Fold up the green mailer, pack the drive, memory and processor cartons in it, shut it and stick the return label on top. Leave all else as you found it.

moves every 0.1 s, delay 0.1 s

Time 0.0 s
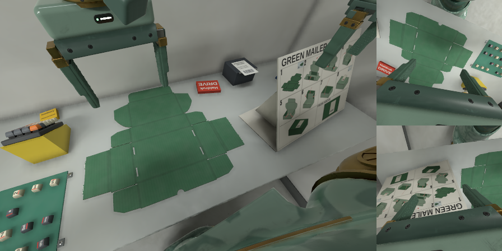C552 R584541329500600501411500455110e618490264 L476543301499600499411499455110e420490256 E473552

hold
E510501
E536502
E569504
E595505
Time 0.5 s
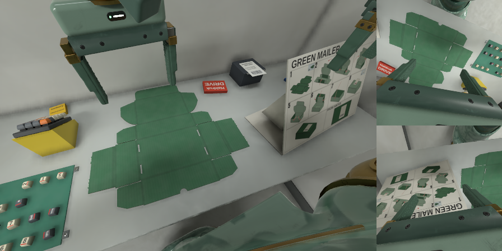C552 R592541322500600501407500463110e620490255 L482543303499600499407499462110e422490262 E478552

E604506
E593505
E563504
hold
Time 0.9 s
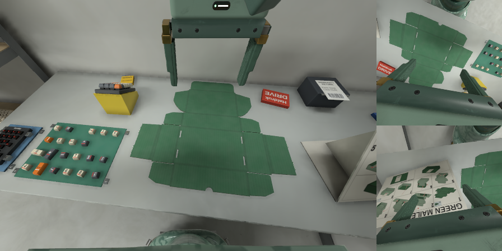C554 R621541277500600501400500504110e619489204 L513543305499600500400499504110e442490292 E502554

hold
hold
hold
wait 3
B498504492
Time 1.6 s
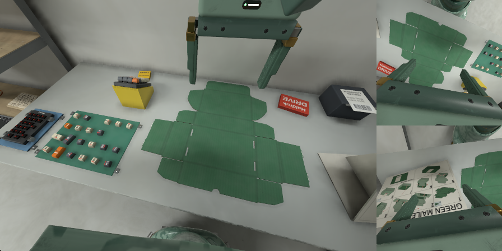C554 R624541268500600501401500511110e617489196 L519543304499600500401499511110e446490297 E506554

B495513477
L499499498 B492523460
R497498498 B489529447
B488532441
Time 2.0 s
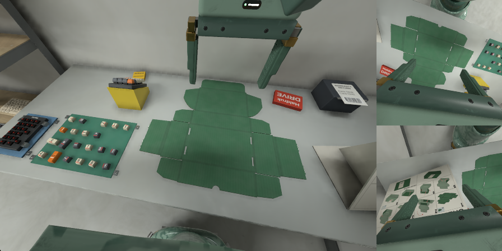C554 R624541268500600500401500511110e617489196 L519543304499600500401499511110e446490296 E506554

B488532442
B489528450
B492520465
B496510482
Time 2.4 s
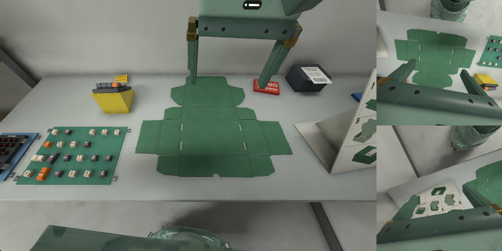C554 R624540268501600501401500511110e616489195 L519543304499600500401499511110e447490297 E506554

hold
L501500501
hold
hold
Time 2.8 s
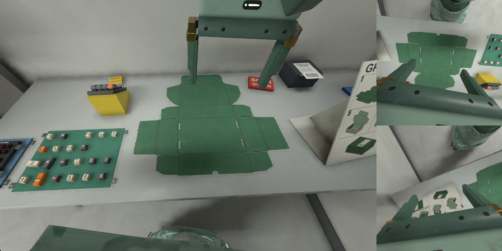C554 R624541268500600501401500511110e617489196 L519543304499600500401499511110e446490296 E506554

hold
hold
hold
hold
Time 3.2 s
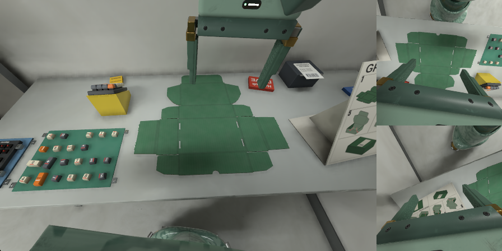C554 R624541268500600501401500511110e617489196 L518543304499600500401499511110e446490297 E506554

hold
R500500500e507507500 L500500500
R500501500e509506500 L500501500
Re507500500 Le500497501
Re506495500 Le500495500
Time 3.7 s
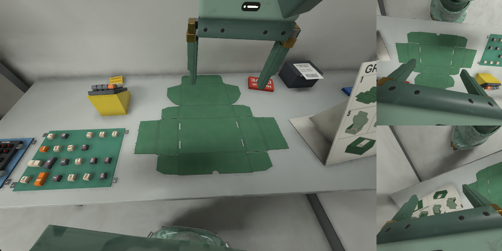C554 R624542268500600501401500511110e619491196 L519544304499600500401499511110e446490297 E506554

Re507494500 Le500494500
Re508493500 Le500493501
Re509492500 Le500493501
Re509491500 Le500492500
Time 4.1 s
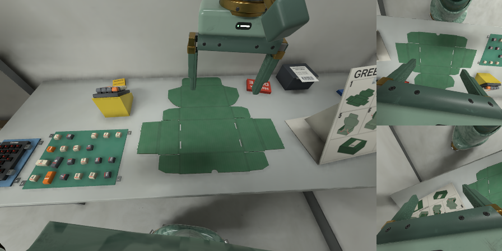C554 R625548271500600501401500511110e622495199 L519550307499600500401499511110e447494300 E506554

R499501499e509491500 Le500491500
Re509492500 Le500491500
Re508492501 Le500492500
R499499500e507492501 Le500492500
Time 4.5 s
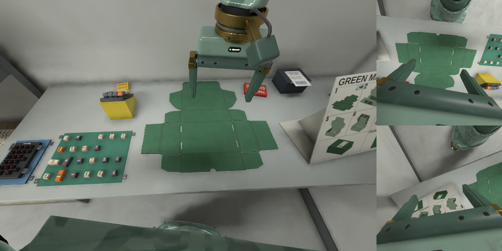C554 R625557275500600500401500511110e627500203 L519559311499600500401499511110e447499304 E506554

Re507493500 Le501492499
Re506494500 L500499500e501493499
Re505494500 Le500494500
R500499499e503495500 Le500495500
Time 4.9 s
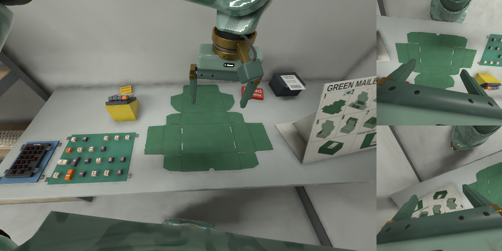C554 R625565279500600501401500512110e630505207 L520567314499600500401499511110e448504307 E506554

Re502497500 Le500496499
L499498499
hold
hold
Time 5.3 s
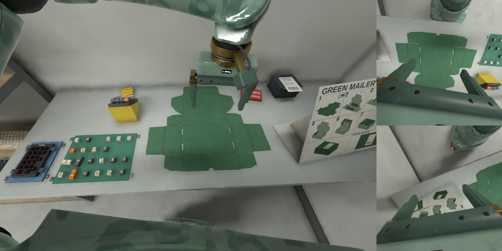C554 R625568280500600501401500512110e631507208 L520571316499600500401499511110e448506308 E506554

L500499500
hold
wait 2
R498504499500500501500
R495512499499500502500e506512502
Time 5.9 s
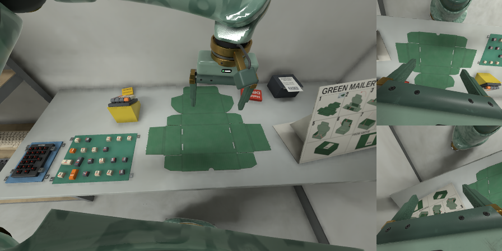C554 R625568280500600501401500512110e631507208 L520570316499600500401499511110e448505308 E506554

R492522501499499504500e510522504
R486532503499498506500e512532508
R477539505498497506500e513540514
R467543509498494506500e513546519
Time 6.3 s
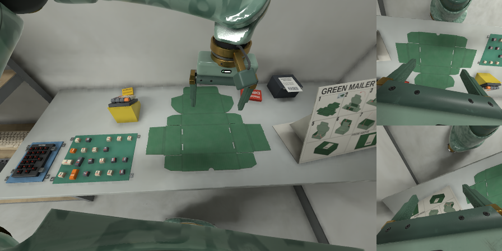C554 R622578281494600499401494510110e635516210 L520571316499600500401499511110e448506309 E506554

R458544513498491506500e511549528
R449541516499487505500
R443536518500485503500e500542546
R439530517501483501500e495536550
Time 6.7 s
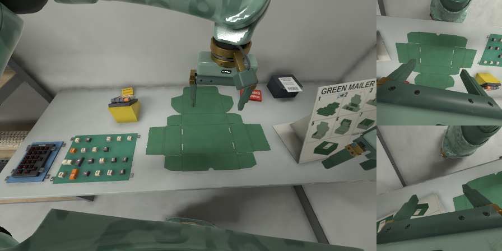C554 R604598286486599495401486497110e639537223 L520571316499600500401499511110e448506309 E506554

R440522516502481498500e490526555
R444516513503481497500e486520553
R451511510505482495500e483512549
R459508507505483495500e483505543
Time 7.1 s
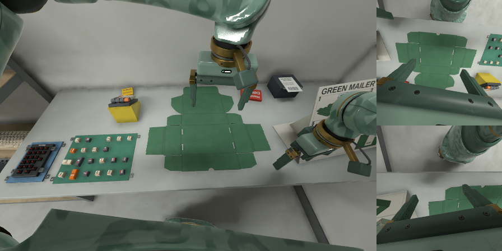C554 R579609293490599493405488470110e635550246 L520571316499600500401499511110e448506308 E506554

R468504505505486495500e484500536
R477502503504489496500e487498527
R486501502503493497500e491497517
R493500500502497499500
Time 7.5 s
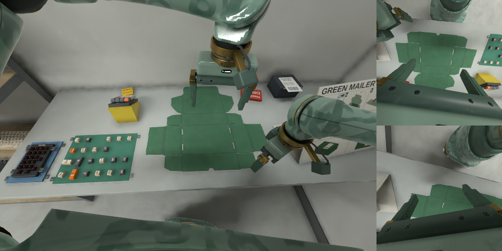C554 R564611296499600498414498450110e628551263 L520570316499600500401499511110e448505308 E506554

R498500499501499500500
R500500499
hold
hold
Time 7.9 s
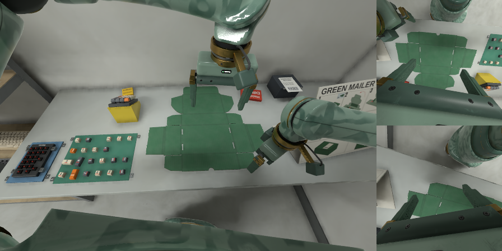C554 R562612296500600500415500447110e627551265 L520571316499600500401499511110e448506309 E506554

R489506498500497500481 L500518512501502494476
R479512496500495500463 L501537525503505487460
R475515497500494500500 L500545531503506485469
R475514496500494500482 L500544530503505485469
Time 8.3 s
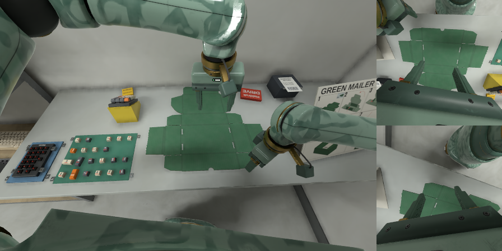C554 R556615295500600500418500443073e624553268 L520581323511599502402511516062e444514312 E506554

R476514494500494500500 L501543529503505485500
R476514494500494500482 L501543529503506485477
R476514495500495500500 L501543529503506485500
R476514496500495501482 L500543529502505485485
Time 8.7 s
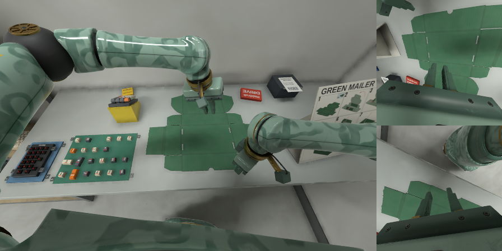C554 R546622293501600500423500436037e616559276 L521600336533594502408531525015e434536315 E506554

R476514495501494501500 L500545525502504487500
R477514495501494500482 L500546519502503489500
R477514495500494500500 L500548511
R478513496500495500500 L499548504501500498500
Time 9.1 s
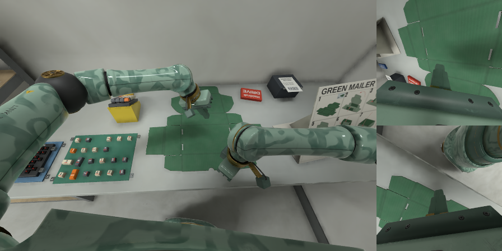C554 R535629292501600500429500429000e607565281 L521620345549587501417546531000e430556313 E506554

R486507497500497501500 L500530501501500499500
L500510500
hold
hold
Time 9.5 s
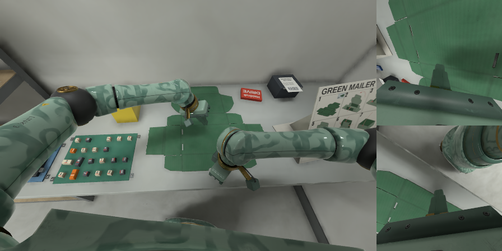C554 R530631291500600500432500427000e601569284 L521631346550587502417547531000e433564310 E506554

R501510500 L500510499
R501519499 L501520498
R502522499 L503524497
R502520499 L503521497
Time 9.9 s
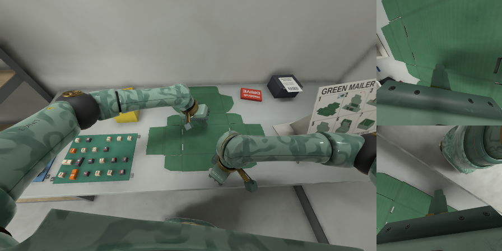C554 R531637291500600500432500427000e602571282 L522636345550587502417547531000e434567309 E506554

R501512499 L501513498
hold
hold
hold
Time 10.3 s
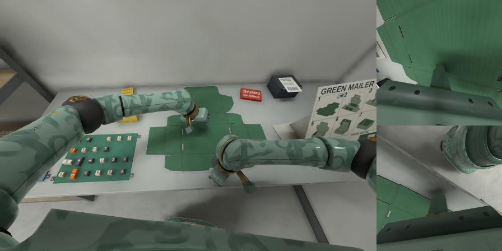C554 R531640291500600500432500427000e602574281 L523640345551586502418547531000e435570309 E506554

R500502506 L500508499
R500500512
R500499514 L500509499
R499499508
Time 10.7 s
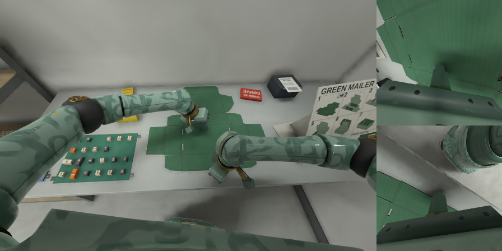C554 R531640294500600500432500427000e601573282 L523640345551586502418548531000e435570309 E506554

R500500505
R500500503
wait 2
R500499504
hold
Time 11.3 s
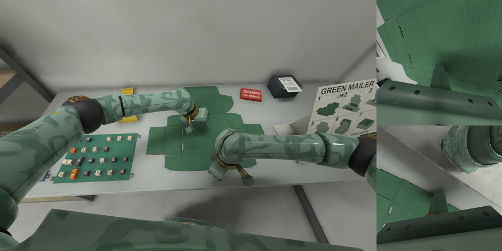C554 R531640295500600499432499427000e601573282 L523640346551586502418548531000e435570309 E506554

R500496505
R500492506
R500489507
R500487509
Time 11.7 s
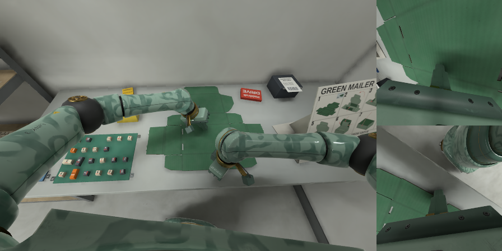C554 R531639295500600499432499427000e601572283 L523640346551586502418548531000e435570309 E506554

R500485511
R500485513
R499486514
R499486516502501500500 L500509497499501501500
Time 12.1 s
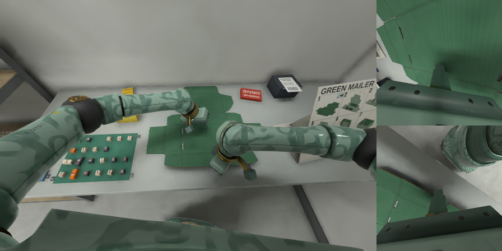C554 R531633298500600498432498427000e601569285 L522640346551586503418547531000e435570309 E506554

R499487519503503501500
R498490518502506504500
R498491517501512508500
R498493519501518512500
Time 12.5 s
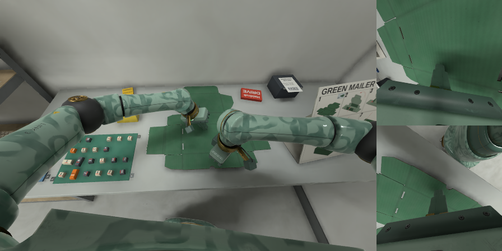C554 R531628304497600500428498430000e601565286 L523640346551586502418548531000e436570308 E506554

R497495522501521514500
R496497524500523515500
R497501526498525517500
R497506527497525517500
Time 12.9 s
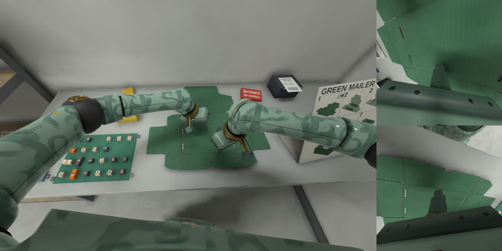C554 R529625313478598505412483455000e606567281 L523640346551586502418548531000e435570308 E506554

R498511524498517512500
R499515520499508506500
R499515514
R499514509
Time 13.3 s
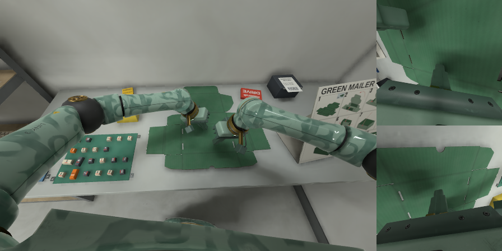C554 R529630324463593509408465480000e607572278 L522640346551586502418548531000e435570309 E506554

R500514505
R500513503
R499511501
R500508501
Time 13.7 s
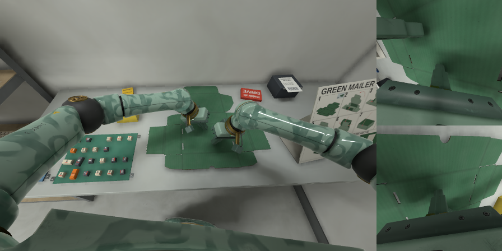C554 R528636327463592509409465480000e605575278 L523640346551586502418548531000e435570309 E506554

R500505501
R500504500
hold
hold
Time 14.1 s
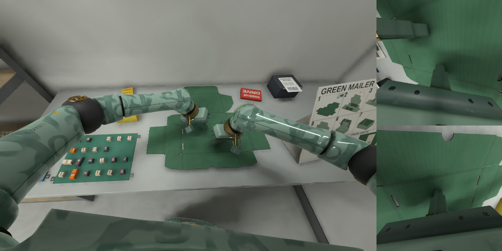C554 R528638327463592509409465480000e604576278 L522640346551586502418548531000e435570309 E506554

R502490489500498499500
R504479477500495497500
R505484467501486492500
R504496461501478486500
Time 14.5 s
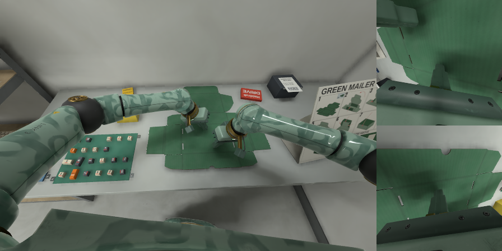C554 R529633320466594508409469474000e607574277 L523640346551586502418548531000e435570309 E506554

R504501459501475484500
R504502458501474483500e492497509
R505502457501474483500
R504503461500476484500
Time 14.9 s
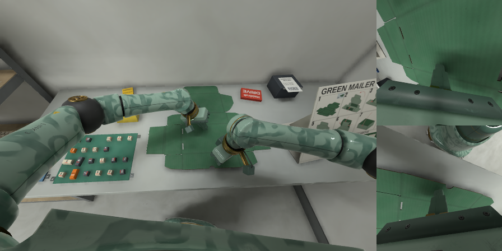C554 R531633302488599501420491440000e606571279 L523640346551586502418548531000e435570309 E506554

R503512477500485489500
R501520494500494496500
R500515505
R500505510
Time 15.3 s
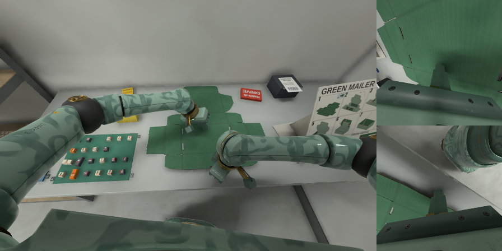C554 R532639294500600500432500427000e602573281 L523640346551586502418548531000e435570309 E506554

R500500507
hold
R500500502500500500500
R500500502
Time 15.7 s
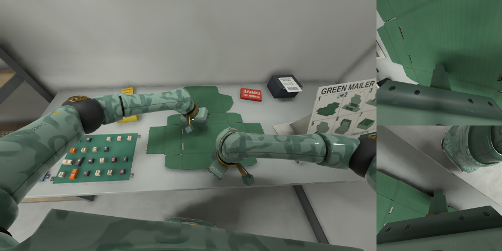C554 R532640296500600500432500427000e601573282 L523640346551586502418548531000e435570309 E506554

hold
hold
R500497503
R500494504
R500491506
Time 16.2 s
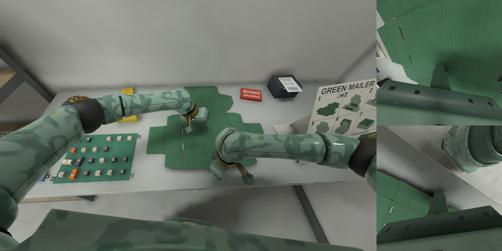C554 R532639296500600500432500427000e601573282 L523640346551586502418548531000e435570309 E506554

R500488508
R500485510
R500485512
R500486514
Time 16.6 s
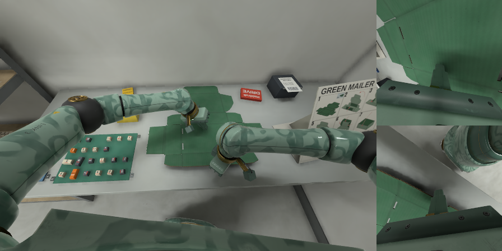C554 R531634298500600499432499427000e601570284 L523640346551586502418548531000e435570309 E506554

R500487515
R499488518502503502500
R499490520502508505500
R498492522502513508500
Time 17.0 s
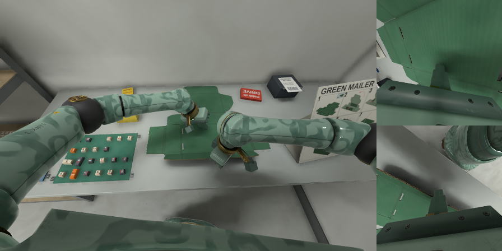C554 R531628303499600499431499428000e601566286 L522640346551586503418548531000e435570309 E506554

R498495523502518511500
R497498525501521513500
R497499526500522514500
R497503527498525516500
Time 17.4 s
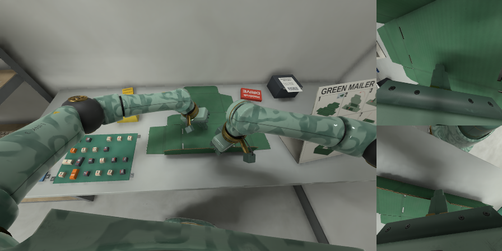C554 R530625311483599503416487447000e605567283 L523640346551586502418548531000e435570309 E506554

R498507528497526517500
R499512526498518512500
R500515522500508505500
R500516516501503501500
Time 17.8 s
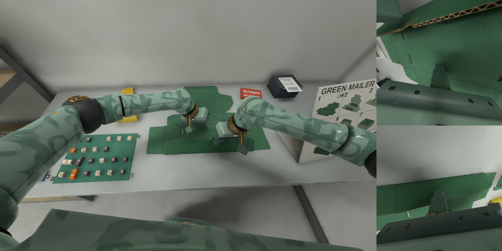C554 R528628322463593508409466477000e608572278 L522640346551586502418548531000e435570309 E506554

R500515511
R501518510
R501522509
R501523507500501499500
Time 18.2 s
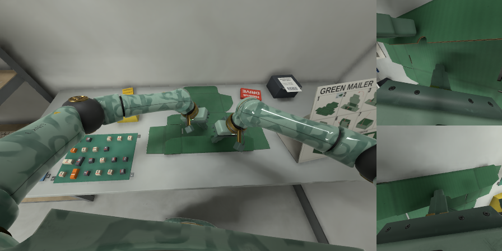C554 R528632327462592509409464478000e606574279 L522640347551586503418547532000e436570309 E506554

R501524506
R501524505
R501524504
hold
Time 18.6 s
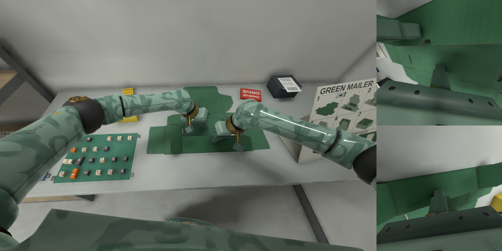C554 R528634328461591510409464478000e605576278 L523640347551586503418547532000e436570309 E506554

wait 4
R501516500
R501517500
R501519500
R501520500
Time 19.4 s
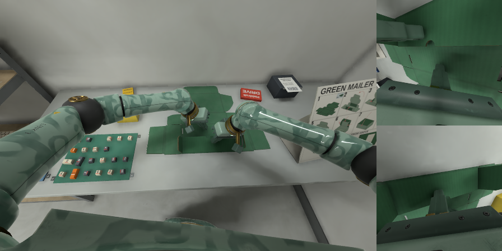C554 R528635328461591511409464478000e605576278 L523640346551586503418547532000e436570309 E506554

hold
hold
hold
R501500495
R502482489497499497500
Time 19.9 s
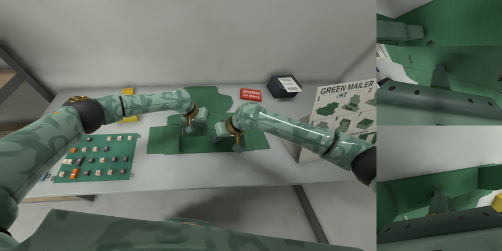C554 R528635329461591511409464478000e605576278 L523640347551586503418547532000e436570309 E506554

R502475480499494494500
R503478474502487490500
R503486470502478485500
R505489470501476481510 L499505497
